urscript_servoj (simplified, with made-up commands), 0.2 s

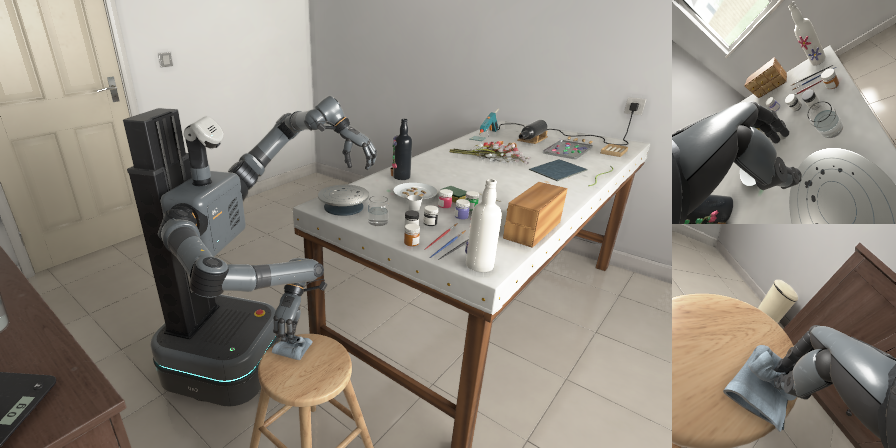R joints 69 57 -82 101 -119 113 -28, 464 -244 494, -1 -14 -99, -6 -99 14, 0, tips 15 37 124, 24 52 125, 6 52 125, -13 49 121. L joints 124 85 -87 110 97 -77 48, 569 208 936, 6 1 -100, -100 7 -6, 52, tips 17 -13 124, 27 -81 125, 6 -81 124, -16 -82 121. Torso joints 272. Camera 975 -1262 1458, -29 85 -45, 95 31 -2
right: servoj([1.2003, 0.9985, -1.4259, 1.7694, -2.0767, 1.9727, -0.4973])
right: rq_move(255)
right: set_thumb([0.015, 0.037, 0.124])
right: set_index([0.024, 0.052, 0.125])
right: set_middle([0.006, 0.052, 0.125])
right: set_ring([-0.013, 0.049, 0.121])
left: servoj([2.1641, 1.4862, -1.5233, 1.9177, 1.6895, -1.3415, 0.8422])
left: rq_move(116)
left: set_thumb([0.017, -0.013, 0.124])
left: set_index([0.027, -0.081, 0.125])
left: set_middle([0.006, -0.081, 0.124])
left: set_ring([-0.016, -0.082, 0.121])
set_torso([0.272])

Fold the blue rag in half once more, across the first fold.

right: servoj([1.2347, 0.9887, -1.4644, 1.7630, -2.0485, 1.9565, -0.4818])
right: rq_move(193)
right: set_thumb([0.016, 0.018, 0.124])
right: set_index([0.026, 0.075, 0.125])
right: set_middle([0.006, 0.075, 0.125])
right: set_ring([-0.015, 0.076, 0.122])
left: servoj([2.1643, 1.4862, -1.5230, 1.9166, 1.6902, -1.3421, 0.8415])
left: rq_move(115)
left: set_thumb([0.017, -0.012, 0.124])
left: set_index([0.026, -0.082, 0.125])
left: set_middle([0.006, -0.081, 0.125])
left: set_ring([-0.015, -0.082, 0.121])
